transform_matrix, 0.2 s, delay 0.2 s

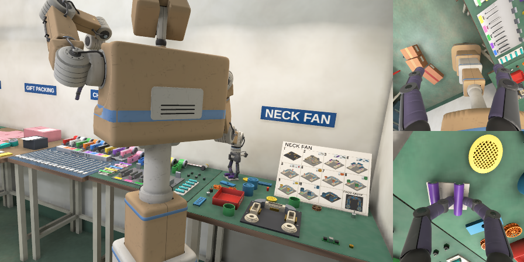R 238 -633 23, 0 0 -100, -98 21 0, 12, tips 0 -15 145, 0 14 145. L 393 116 458, 0 0 -100, 0 -100 0, 126, tips 0 75 146, 0 -74 147. Base. Camera -841 447 558, 79 -58 -18, -58 -81 7
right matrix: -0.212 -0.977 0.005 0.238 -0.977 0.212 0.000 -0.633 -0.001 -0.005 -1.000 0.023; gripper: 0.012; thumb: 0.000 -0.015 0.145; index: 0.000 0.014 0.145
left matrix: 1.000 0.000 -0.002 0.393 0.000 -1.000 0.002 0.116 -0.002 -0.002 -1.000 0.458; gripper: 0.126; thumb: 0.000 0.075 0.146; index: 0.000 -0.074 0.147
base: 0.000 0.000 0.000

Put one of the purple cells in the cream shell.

right matrix: -0.126 -0.992 0.002 0.239 -0.992 0.126 -0.007 -0.633 0.007 -0.002 -1.000 0.045; gripper: 0.000; thumb: 0.000 0.000 0.139; index: 0.000 -0.007 0.136
